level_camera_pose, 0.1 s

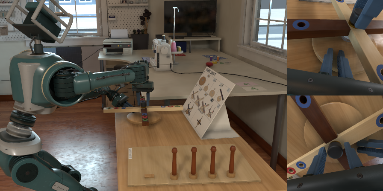R -9 531 1622, 2 100 0, -96 2 28, 41. L -66 589 1676, 81 51 -30, -34 -1 -94, 12. Base. Camera 625, 0 29 96, 100 1 0
R498633656502600500404502528041 L484647669581551470466499406012 B500500500

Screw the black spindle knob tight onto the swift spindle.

R498633656502600499404502526041 L483649669580552470466499406012
